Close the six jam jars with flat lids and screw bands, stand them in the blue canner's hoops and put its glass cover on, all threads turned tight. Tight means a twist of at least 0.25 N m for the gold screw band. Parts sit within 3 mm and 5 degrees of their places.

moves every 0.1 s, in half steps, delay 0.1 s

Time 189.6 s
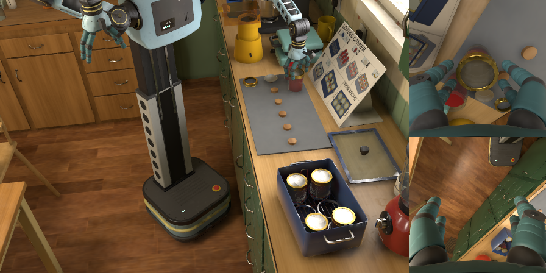C540 R400669567500600500577500564112t519434631i519566631m481566631r481434631e345634617 L582768669500600500431500428074t519545631i519454631m481455631r481545631e551687734

L500500500498354500500
L500500500498354500500
L498500502500354502500
L498498502500356502500e502496498
L498498502500356502500
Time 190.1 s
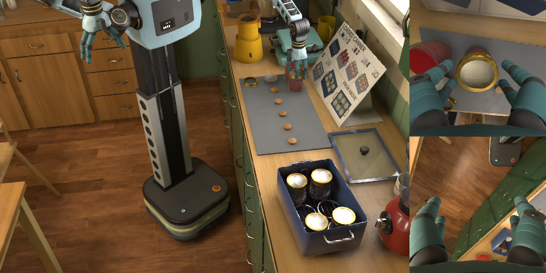C540 R400669567500600500577500564112t519434631i519566631m481566631r481434631e345634616 L582769669501600499530499405074t519545631i519454631m481455631r481545631e551687734

L498498502500354500500
L498498502500354500500
L498498502500354500500
L498498502500356502500
L498498500500360502500
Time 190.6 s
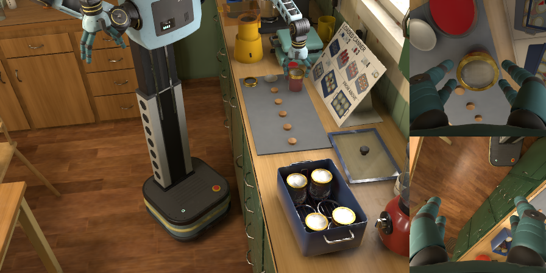C540 R400669567500600500577500564112t519434631i519566631m481566631r481434631e345634616 L582768669501600500598499481074t519545631i519454631m481455631r481545631e551687734

L500500500500380500500
L500500500500404500500
L498500502500442500500
L498498502500472500500
hold
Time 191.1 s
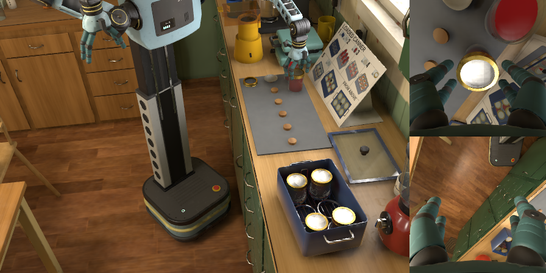C540 R400669567500600500577500564112t519434631i519566631m481566631r481434631e345634616 L582769669500600500581500559074t519545631i519454631m481455631r481545631e551688734

hold
hold
Lt500494500i500506500m500506500r500494500
Lt500488500i500512500m500512500r500488500
Lt500488500i500512500m500512500r500488500
Lt500493500i500507500m500507500r500493500
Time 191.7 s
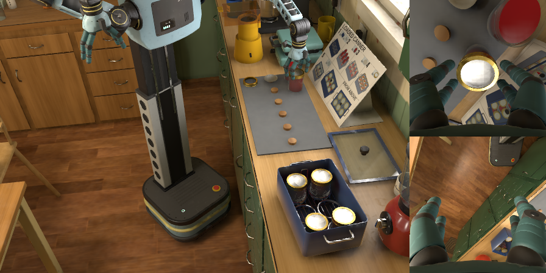C540 R400669567500600500577500564112t519434631i519566631m481566631r481434631e345634616 L582768669500600500579500562065t519540631i519459631m481459631r481541631e551688734

Lt500494499i500509499m500509499r500492499
Lt500485497i500524496m500523496r500478496
Lt500476494i500537490m500536490r500465490
Li500537489m500536489
L498498502500506500500
L498500502500540500500
L498502502500580500500
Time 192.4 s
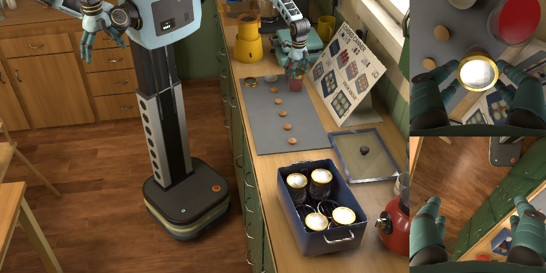C540 R400669567500600500577500564112t519434631i519566631m481566631r481434631e345634617 L582769669500600500580500560056t520536631i519463631m481464631r481535631e551688734

L498504502500612500500
L498506502500624500500
L498510502500628498500
L498512502500628498500
L498514502500628500500
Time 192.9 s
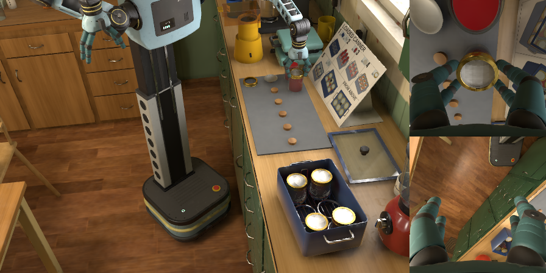C540 R400669567500600500577500564112t519434631i519566631m481566631r481434631e345634616 L582769669500600500600500492056t520536630i519463631m481464631r481535631e551688734

L500516502500628500500
L500516502500628500500
L500516502500628500500
L500516502500628500500
L500516502500628500500
